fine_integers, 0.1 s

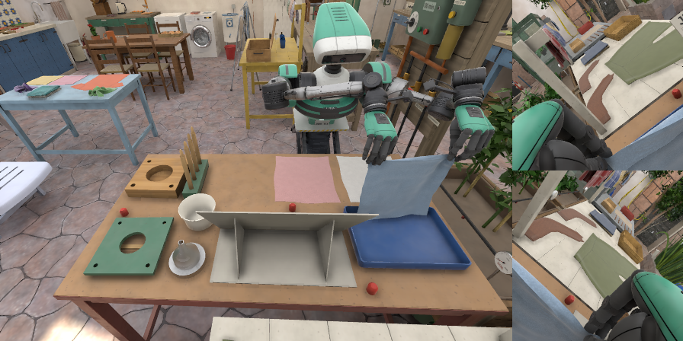R 657 18 262, 23 -6 -97, 97 6 22, 0, tips 14 35 124, 20 48 124, 4 51 124, -13 46 122, -28 49 109. L 660 218 280, 22 -9 -97, -96 13 -23, 0, tips 12 -45 124, 22 -52 126, 3 -52 127, -13 -47 122, -27 -49 109. Base. Camera 1224 -306 696, -77 -4 -63, -2 100 -3
65750,1780,26182,20190,21214,1647,0,1436,3480,12380,1987,4758,12450,382,5121,12416,-1254,4646,12196,-2792,4907,10938,66042,21759,27998,-19774,22823,-3270,0,1205,-4466,12380,2204,-5225,12624,289,-5169,12732,-1256,-4662,12186,-2723,-4904,10935,0,0,0

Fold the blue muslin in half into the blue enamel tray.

64930,1774,27534,20193,21214,1611,0,1609,4633,12023,1995,3969,12170,394,5065,12362,-1253,4638,12195,-2696,4926,10934,65126,21793,29348,-19777,22852,-3225,53,1651,-5916,11852,1980,-3771,12047,485,-4340,12356,-1256,-4657,12187,-2704,-4959,10931,-1,7,1
